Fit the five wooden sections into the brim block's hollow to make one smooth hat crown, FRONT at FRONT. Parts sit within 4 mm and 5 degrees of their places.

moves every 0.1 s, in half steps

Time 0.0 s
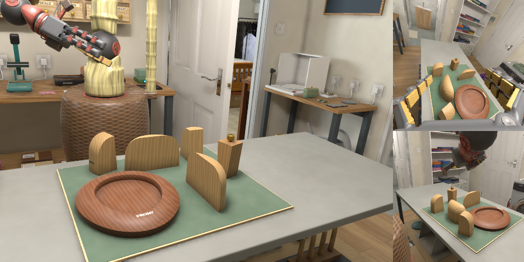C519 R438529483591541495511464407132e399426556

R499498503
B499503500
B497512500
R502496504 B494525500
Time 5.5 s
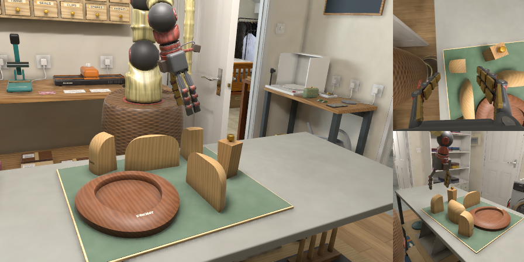C519 R494566504528595514545500411098e452433572

R496540502e502546495
R496530502e500544500
Re499530503
R498500501
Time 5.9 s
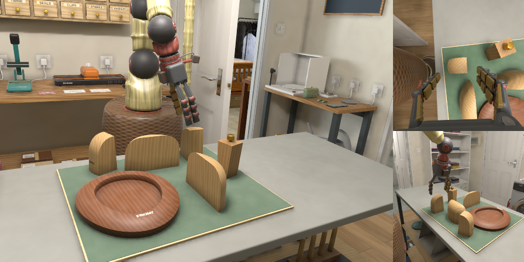C519 R493573504528595514545500411098e452441573

hold
hold
hold
R505524509500498500500
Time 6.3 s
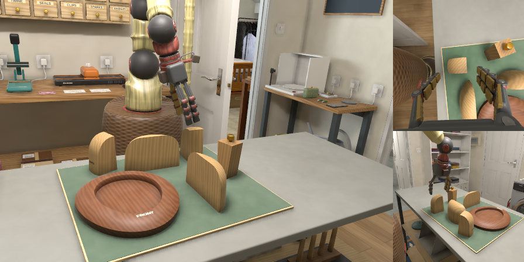C519 R494573504528595514545500411098e452441573

R510552515503498501500
R518580520
R521586518501498502488
R518574517
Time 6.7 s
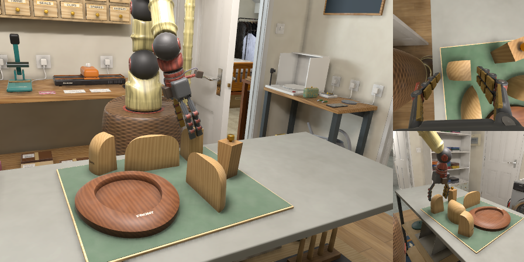C519 R497587507527595516546502411098e456445564

R512552514
R505524509
hold
hold
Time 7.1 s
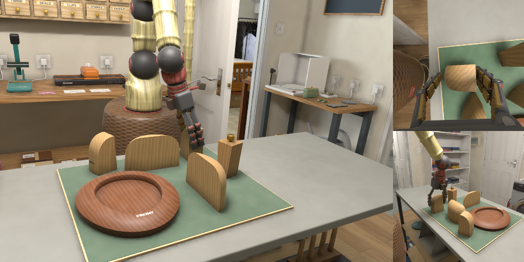C519 R499594509526595515546501411086e458447560

R498498501500500500480
hold
hold
hold
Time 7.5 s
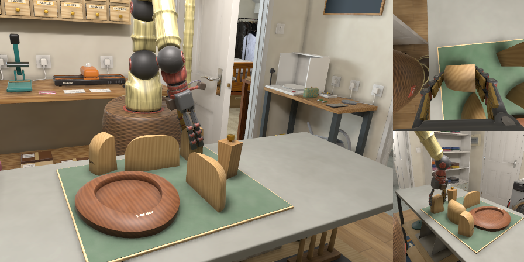C519 R499594508526595515546501411075e458447560

hold
hold
hold
hold
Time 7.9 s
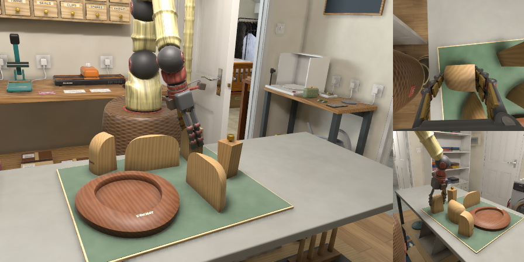C519 R499594509526595515546501411074e458447560

R497462499502498499500
R496424493502492499500
R491390475499476498500
R486382462499458498500
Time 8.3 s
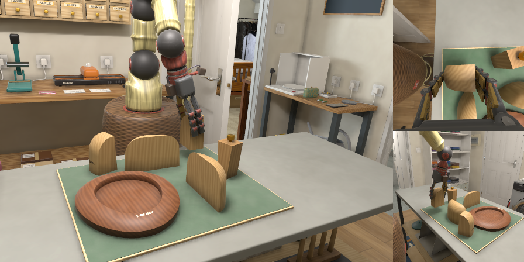C519 R498580506525595518556501417074e456444566

R481394442500440500500
R477416428500430500500
R476442422500424500500
R476456422500422500500
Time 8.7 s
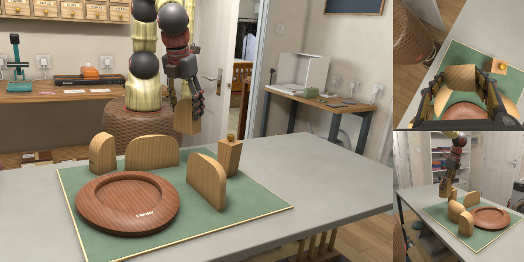C519 R494565491514595529588501453074e457444560

R475470427500422500500
R475476427497422499500
R474486426497422499500
R474490426498422501500
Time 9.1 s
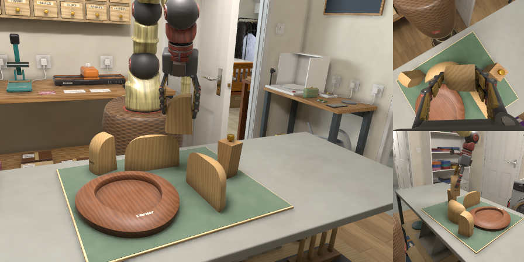C519 R489561476497595532600501506074e461449546

R474496426500422500500
R476496425499422498500
R474496426497422499500
R473496424497422499500
